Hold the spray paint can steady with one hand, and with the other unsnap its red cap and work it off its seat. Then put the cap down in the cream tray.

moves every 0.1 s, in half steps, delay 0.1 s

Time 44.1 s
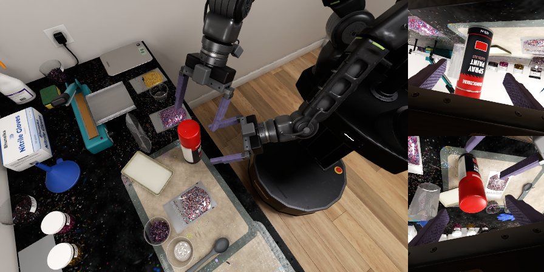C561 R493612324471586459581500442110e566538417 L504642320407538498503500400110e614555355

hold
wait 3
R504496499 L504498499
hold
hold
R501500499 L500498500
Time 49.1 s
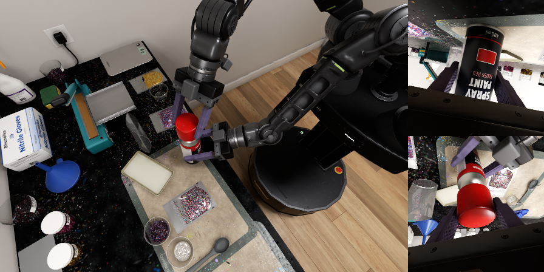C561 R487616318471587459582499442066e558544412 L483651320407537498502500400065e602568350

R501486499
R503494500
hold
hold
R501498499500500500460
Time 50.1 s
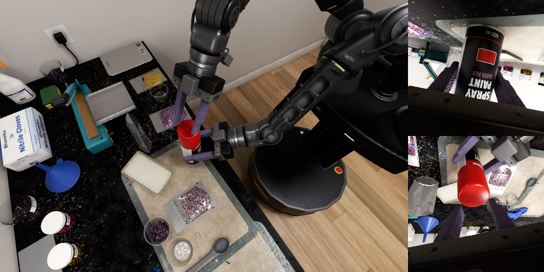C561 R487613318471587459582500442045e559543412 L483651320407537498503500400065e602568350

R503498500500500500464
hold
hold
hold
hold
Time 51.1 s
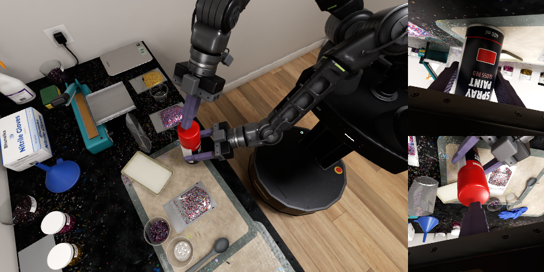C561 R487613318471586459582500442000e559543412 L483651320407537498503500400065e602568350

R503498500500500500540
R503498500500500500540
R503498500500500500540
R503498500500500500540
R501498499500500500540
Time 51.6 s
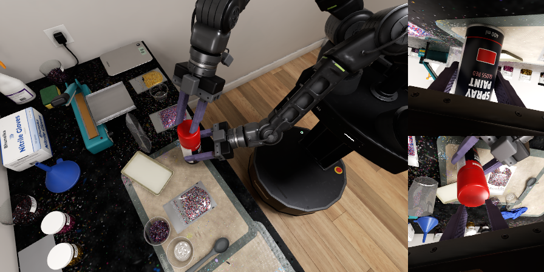C561 R487613318471587459582500442042e559543412 L483651320407537498503500400065e602568350

R501498499500500500540
R503498500501500501532
hold
hold
hold
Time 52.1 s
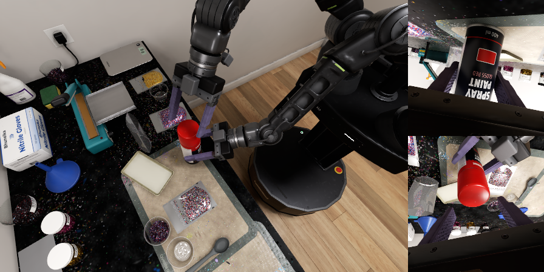C561 R487613319471587459582500442087e559543412 L483651320407537498503500400065e602568350

hold
R503508497
R503530497500502500500
R503544497e487516501
R503546497
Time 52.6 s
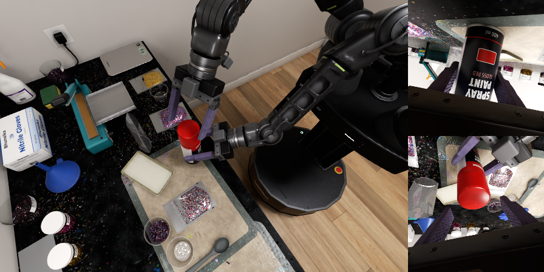C561 R487617318471587460581500442092e558544412 L483651320407537498503500400065e602568350

R500540497
R501526499
R504514499
R504504499
R501500499
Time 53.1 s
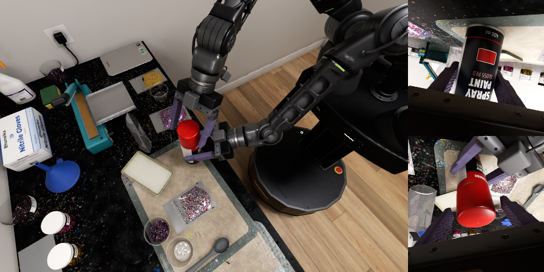C561 R487626318471587460581500441092e556547411 L483651320407537498503500400065e602568350

R501498499500500500466
hold
hold
hold
hold
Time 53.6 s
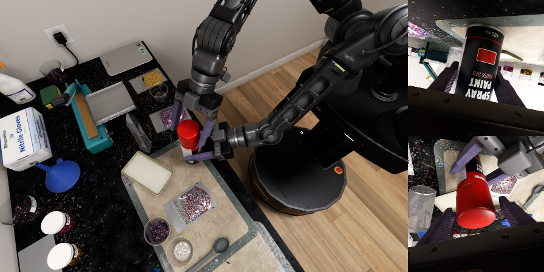C561 R486626318471587460581500441083e555547411 L483651320407537498503500400065e602568350

hold
hold
hold
hold
R503498500500500503490
hold
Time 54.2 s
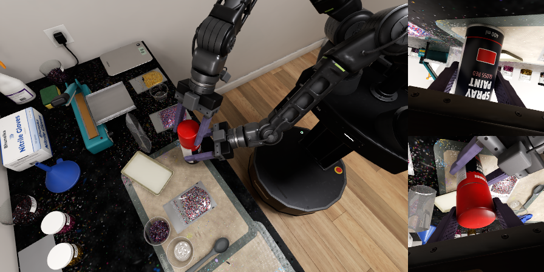C561 R486626318471587460581500441065e555547411 L483651320407537498503500400065e602568350

R503498500500500500500
hold
hold
hold
R503494500
R503490500
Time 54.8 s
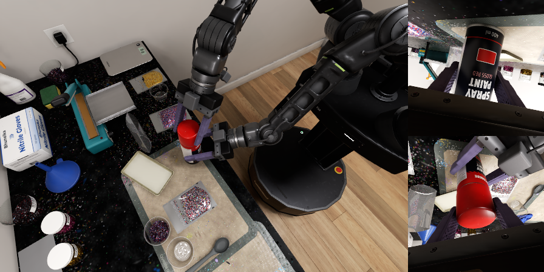C561 R486626318470586459581500442065e556547411 L483651320407537498503500400065e602568350

R501484499
R503480497
R504474499
R503468500
R503466500
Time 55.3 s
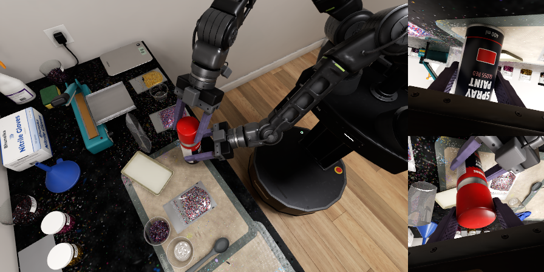C561 R486621318470586459581500442065e557545411 L483651320407537498503500400065e602568350

R503466500
R501470499
R503476497
hold
R503494500
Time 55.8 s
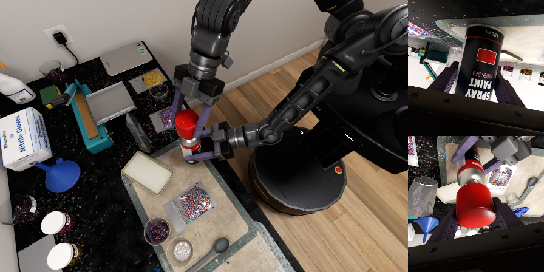C561 R486614318470586459581500442065e558543411 L483651320407537498503500400065e602568350

hold
hold
R490498493 L503498497500500500540
R474498483500502500500 L503498497500500500540
R450500470500510500500 L501498499499500501540
R433500461500518500500 L503498500499500501540
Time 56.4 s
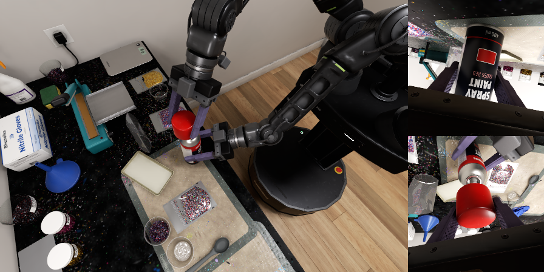C561 R483614316471587460581500441065e556545409 L484651320407537498503500400068e602568349

R435502462501526501500e466538436 L503496500500500500533
R442502467500532503500
R449502474500536503500
R455504479500536503500
R463508480500534503500 L511494500
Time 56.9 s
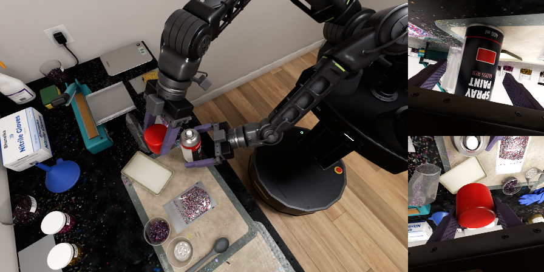C561 R466615307462587469564500423065e548554392 L484651320407537498503500400110e602568350

R467514485500536503500 L525488501
R472518488499536501500 L542478502
R476522489500534500500 L555466501
R481526491501534501500 L561458501e539454516
R483534491501534501500 L561456501e543454514
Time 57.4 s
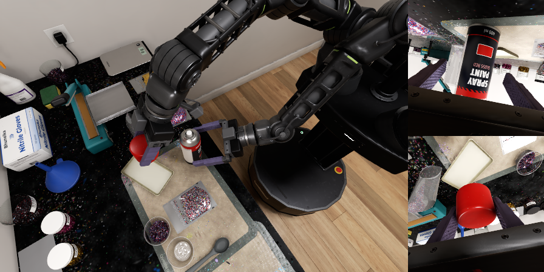C561 R456620303454587483535500406065e547562375 L492646320407537498503500400110e607561352

R483552494500532503500 L554456502e542454507
R486574494500526503500 L544458500e537460501
R490588495500514500500 L530468500
R496592496500504500500 L518480499
R499584499 L508490500
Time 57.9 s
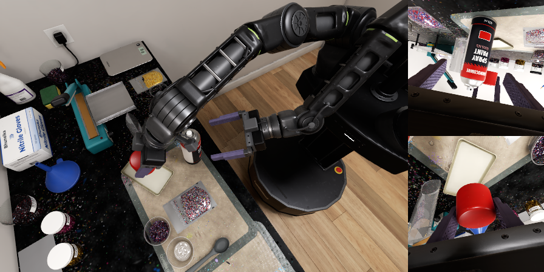C561 R452637301451587496510501400065e548576362 L505636320407537498503500400110e618550354

R501572499
R503550500 L503498500
R503530500
R503512500
hold
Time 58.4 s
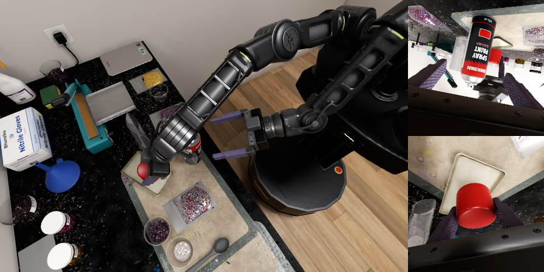C561 R451655301450587496509500400065e546583362 L506635320407537498503500400110e619549354

hold
hold
R501512504
R501526507500502503500
R501528504
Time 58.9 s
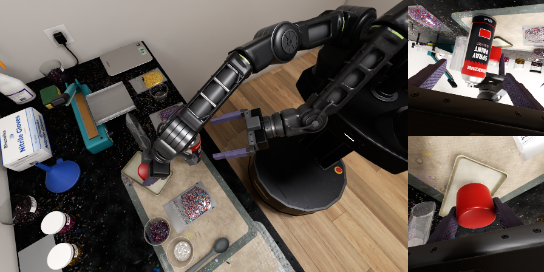C561 R451658302450587496509500400065e546584362 L506635320407537498503500400110e619549354

R503518500500500500500
R504512502
R503506500
R503502500
hold
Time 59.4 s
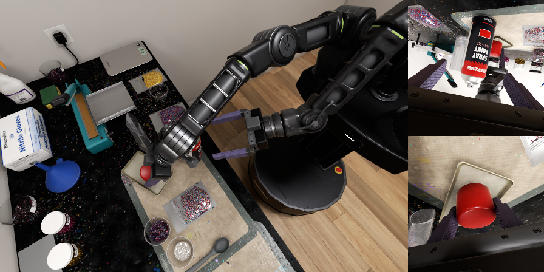C561 R451662302450586496509500400065e546586362 L506635320407537498503500400110e619549354

hold
hold
hold
R503498500500500500515
hold
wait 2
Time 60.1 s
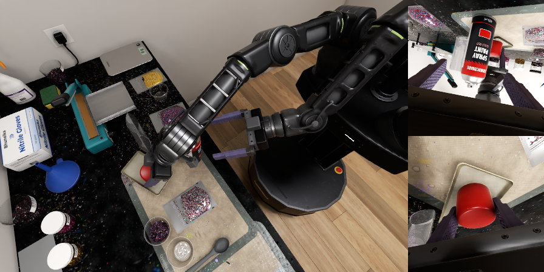C561 R451662302450587496509500400065e546586362 L506635320407537498503500400110e619549354

hold
hold
R503488500
R503476500
R506452500
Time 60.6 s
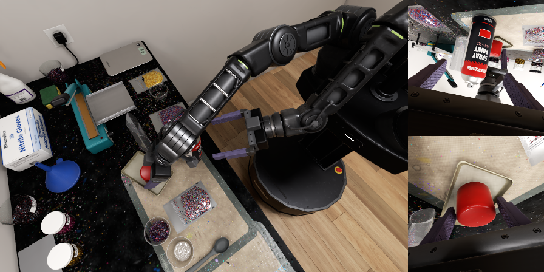C561 R451661302450586496509500400080e546586362 L506635320407537498503500400110e619549354

R511426500e501462513
R517410501500500500530e502454517
R521408502
R521422502
R518446502
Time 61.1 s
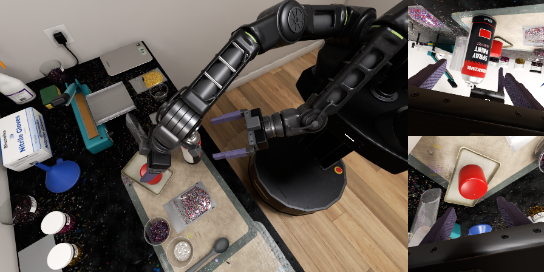C561 R454640302450586496509500400084e546574366 L506635320407537498503500400110e619549354

R511470500
R507488499
hold
hold
hold
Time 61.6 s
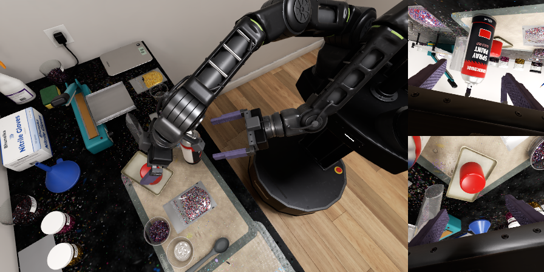C561 R456635302450587496509500400110e548569367 L506635320407537498503500400110e619549354

hold
hold
hold
hold
hold
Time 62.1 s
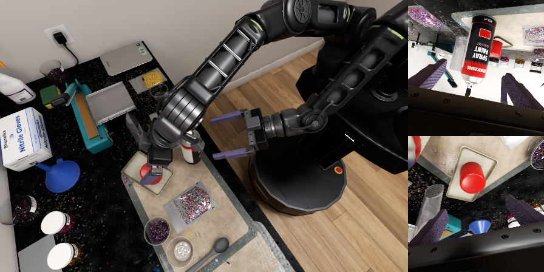C561 R456635302450587496509500400110e548569367 L506635320407537498503500400110e619549354

done
